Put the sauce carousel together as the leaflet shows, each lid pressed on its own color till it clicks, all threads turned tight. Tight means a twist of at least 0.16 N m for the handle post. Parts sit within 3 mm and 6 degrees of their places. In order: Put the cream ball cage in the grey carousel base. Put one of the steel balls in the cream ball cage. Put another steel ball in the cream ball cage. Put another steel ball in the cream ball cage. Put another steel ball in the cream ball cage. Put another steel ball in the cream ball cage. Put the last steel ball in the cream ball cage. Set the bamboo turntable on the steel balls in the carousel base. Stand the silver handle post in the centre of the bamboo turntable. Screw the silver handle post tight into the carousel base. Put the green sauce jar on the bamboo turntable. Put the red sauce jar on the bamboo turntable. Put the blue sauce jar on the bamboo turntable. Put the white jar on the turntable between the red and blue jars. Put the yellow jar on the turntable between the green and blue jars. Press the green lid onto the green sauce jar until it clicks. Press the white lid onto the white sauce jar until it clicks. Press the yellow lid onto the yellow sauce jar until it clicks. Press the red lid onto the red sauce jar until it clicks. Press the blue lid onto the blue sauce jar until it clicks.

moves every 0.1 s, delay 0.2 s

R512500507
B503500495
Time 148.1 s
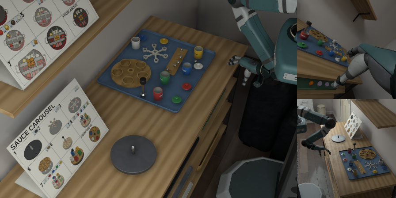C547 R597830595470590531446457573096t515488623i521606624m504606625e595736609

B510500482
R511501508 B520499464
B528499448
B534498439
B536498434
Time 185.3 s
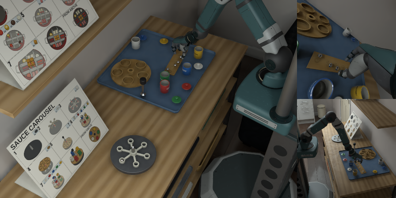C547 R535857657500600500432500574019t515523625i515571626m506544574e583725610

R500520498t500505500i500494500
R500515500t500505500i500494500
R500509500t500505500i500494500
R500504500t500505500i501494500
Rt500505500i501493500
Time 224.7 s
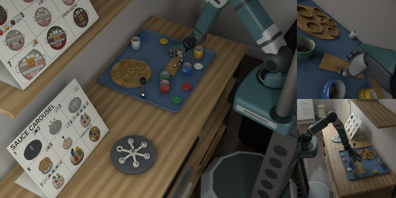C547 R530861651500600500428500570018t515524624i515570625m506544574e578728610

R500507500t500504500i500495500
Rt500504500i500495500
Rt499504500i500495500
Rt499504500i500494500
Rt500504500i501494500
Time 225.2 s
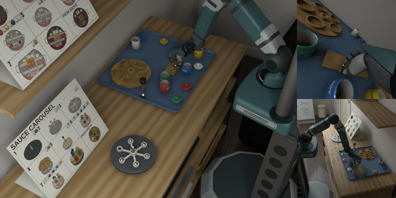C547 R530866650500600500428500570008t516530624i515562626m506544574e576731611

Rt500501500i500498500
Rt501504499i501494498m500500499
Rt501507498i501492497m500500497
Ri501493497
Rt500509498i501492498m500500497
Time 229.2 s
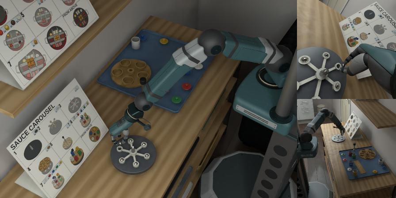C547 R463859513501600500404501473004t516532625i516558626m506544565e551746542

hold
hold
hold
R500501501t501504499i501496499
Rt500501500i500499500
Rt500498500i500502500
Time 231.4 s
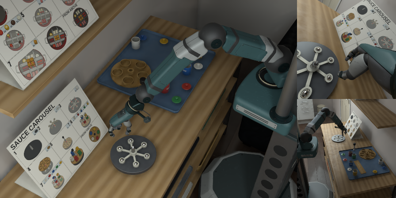C547 R464853524500600500402500479029t515516624i515577625m506543574e554738547

R503485539500507500500
R503487549500508500500
R504490554500509499500
R504492556500510499500
R504492557500510500500
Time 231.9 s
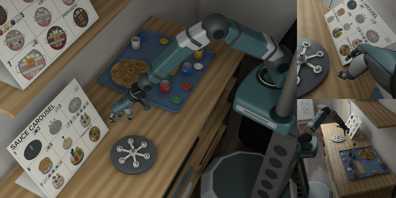C547 R465845542499600500401499490029t516516624i515577625m506543574e557731557

R504494557500510500500
R504495557500510500500
R504496558501510500500
R505497558501509500500
R505498557500510500500
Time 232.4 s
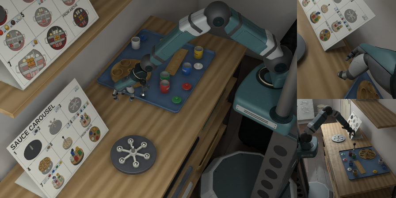C547 R467842571500600500400500509029t516516624i515577625m506543574e559728569

R504499557500510500500
R504501558500510500500
R505503558500509500500
R505504558501509500500
R505506557500509500500
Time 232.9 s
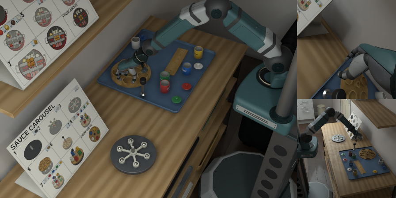C547 R469842601500600500404500527029t516516624i515577625m506543574e561730582

R505509556500509500500
R504512555500509500500
R504519548500507500500
R504524538501505500500
R503524523501503500500
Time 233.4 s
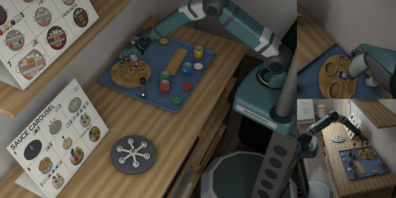C547 R471846630500600500409500542029t516516624i515577625m506543574e560738594

R502520510
R501512503
hold
hold
hold
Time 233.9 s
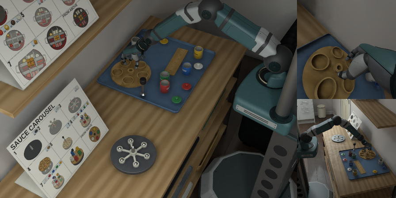C547 R472856638501600500411500546029t516516624i515577625m506543574e558745598

R500507499
R500514499
R500516499
R500515500
R500512500
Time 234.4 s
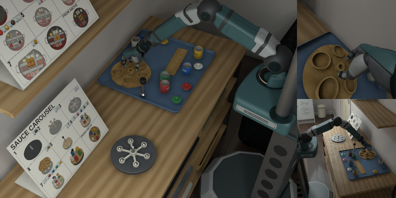C547 R472861638501600500411500546029t516516624i515577625m506543574e556748599

R500510500
R500505500
hold
hold
Rt500505500i500496500
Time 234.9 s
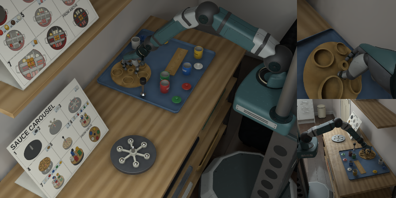C547 R472865638500600500411500546029t516516624i515577625m506543574e555751599

hold
Rt500505500i500496500
Rt500504500i500496500
Rt500504500i500496500
Rt500504500i500496500
Rt500504500i500496500
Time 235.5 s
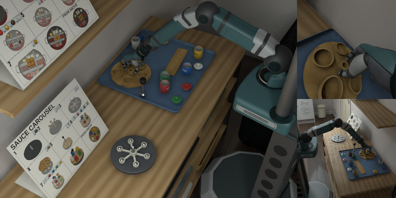C547 R472865638500600500411500546020t516522624i515572625m506543574e555751599

Rt500504499
Rt501514497i502487497m500500498
Rt501523493i503478493m500500497
Rt502525492i504476492m500500497
Rt502526491i503475491m500500497
Rm500500497
Rt502525492m500500497
Rm500500497
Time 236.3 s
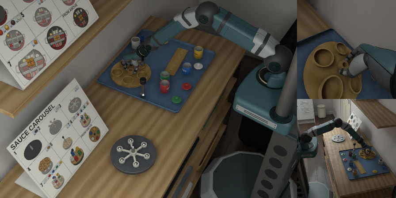C547 R472865638500600500411500546015t515526624i515569625m507543570e555751599

R500495500
R499487500m500500497
R498475499
R498462496500500500500
R498454491500499500500m500501498
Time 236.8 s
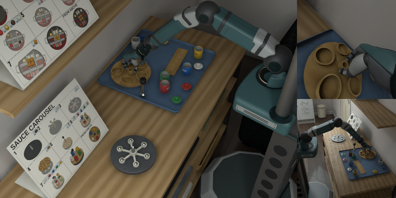C547 R472862638500600500411500545015t516526624i515568625m507544565e556747599

R498450484500497500500
R498451477500496500500
R499454471500496500500
R499459465500495500500
R500463460500494500500
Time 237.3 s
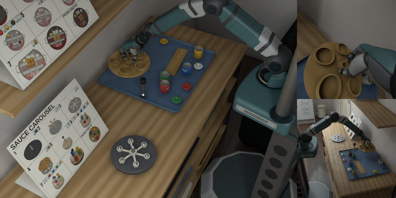C547 R471837630500600500409500542015t516526624i515568625m507545563e563730591

R501467456500493499500
R501471454500493499500
R501475452500492500500
R502478449500492500500
R502481447499491500500
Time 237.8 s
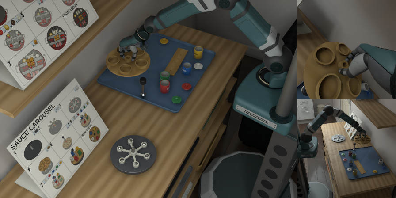C547 R471820608500600500405500530015t516526624i515568625m507545563e571718579

R502484447499491499500
R503488446500491499500
R503491445500490500500
R503493444500490500500
R503495445499490500500
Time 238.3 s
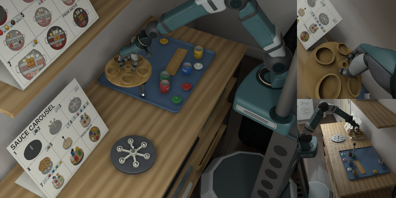C547 R473812581500600501401500514015t516526624i515568625m507545563e576712569

R504499444499490500500
R504502444499490500500
R504505444500490500500
R504508445500490500500
R504512446500490500500
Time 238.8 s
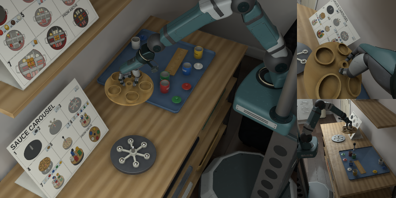C547 R475811552500600500400500495015t516526624i515568625m507545563e577711559

R505516447499491500500
R505521449499491500500
R504526452500491500500
R504532456500492500500t500525492
R504538462499494500500
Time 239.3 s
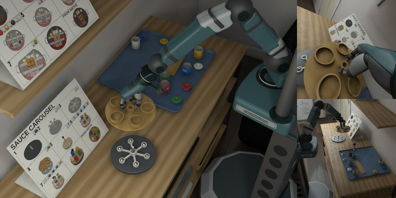C547 R477820525500600500403500477015t516526624i515568625m507545563e572716549

R503541471499495500500
R502541481
R502536490500498500500
R502527495
R501516498
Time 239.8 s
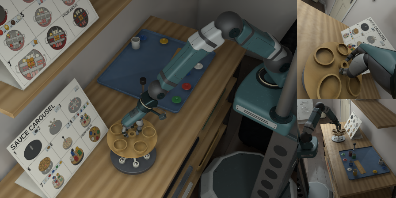C547 R478841510501600500405501469015t515526624i515568625m507545563e563727541

R500507500
hold
hold
hold
R501500500
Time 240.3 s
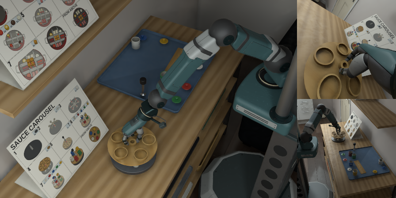C547 R478847509500600500405500468015t515526624i515568625m507545563e561730541

R501502500
R501504500
R501505500
R501505500
R501505500
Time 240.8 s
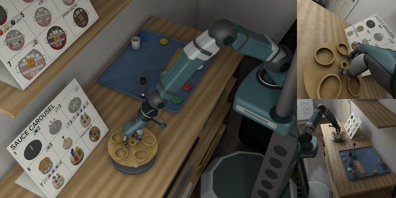C547 R478849509500600500405500468015t515526624i515568625m507545563e560731540

R500505501
R500505501
R500505500
R500505500
R500504500
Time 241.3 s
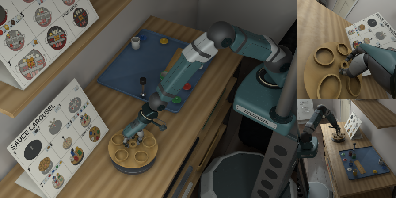C547 R479852509500600500405500468015t515526624i515568625m507545563e559733540

R500504500
R501505500
R501505500
R500505500
R500504500
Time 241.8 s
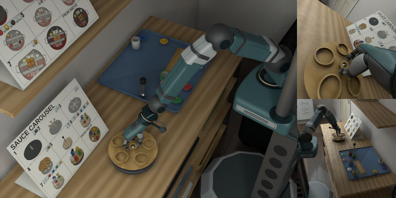C547 R479855509500600500405500468015t515526624i515568625m507545563e558735539

R500504501
R500503501
hold
hold
R501499500t501520494i504480494
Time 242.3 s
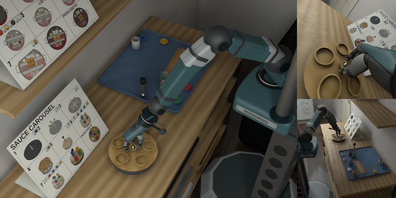C547 R478858509500600500405500468015t515526624i515568625m507545563e557736539

Rt500508498i501492498
R500499500t500499500i500501500
R500497500t500497500i499503500
R500491502t500495500i500504500
R501483506500501500500t500493500i500506500m500499505
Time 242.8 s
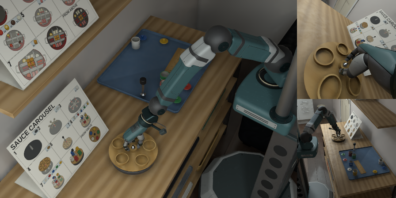C547 R479857509500600500405500468018t515525624i515570625m507545563e557736539

R502476519500504500500i500504500m500498507
R504473532500506500500t500497500i500501500m500499507
R505474543500507500500m500500506
R506478549500508500500
R506481553500510500500m500501503
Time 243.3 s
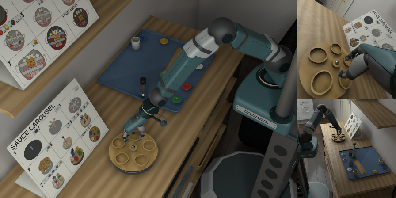C547 R480847518500600500404500474026t515518624i514575625m507543570e563726546

R506483554500510500500
R506484555500510500500
R506486555501510500500
R505487556501510499500
R505488556500511499500
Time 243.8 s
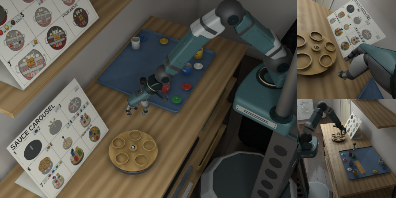C547 R483837546499600500400499492027t515518624i515575625m507544574e569717558

R506490557500511500500
R507491557500511500500
R507493558500511500500
R506495557500511500500
R506498553501510500500
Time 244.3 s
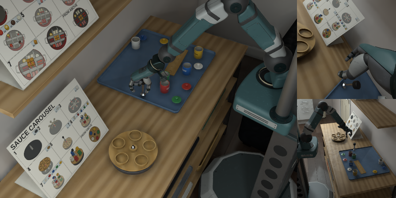C547 R486831575500600500401500512027t515518624i515575625m507544574e574713570

R506503547501509500500
R504509533500506500500
R502513518500503500500
R501510507
hold
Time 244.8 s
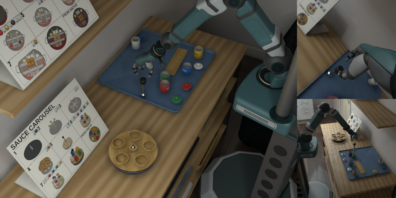C547 R488833597500600500404500527027t515518624i515575625m507544574e573715577

hold
R500499501500500500500
R500501501
R500507500
R500513500
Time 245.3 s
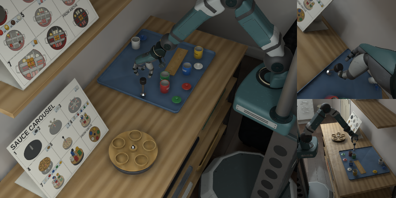C547 R488835598500600500404500527027t515518624i515575625m507544574e573716578

R499516500
R500515500
R501512500
R500509500
R500505500
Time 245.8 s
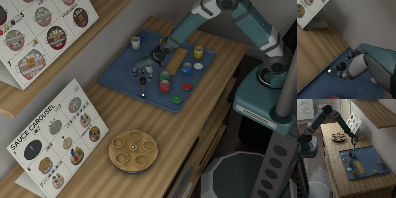C547 R488842598500600500404500527027t515518624i515575625m507544574e569720579

hold
hold
Rt500505500i500496500
hold
Rt500505500i500496500
Rt500504500i500496500
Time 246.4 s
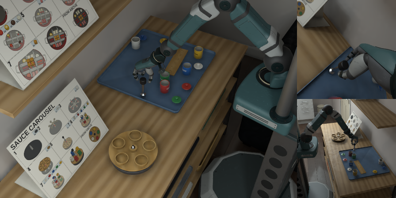C547 R488843598500600500404500527024t515520624i515573625m507544574e568720579

Rt500504500i500496500
Rt500504500i500496500
Rt500504500i500496500
Rt500502499i501497499
Rt501507498i502493498m500500498
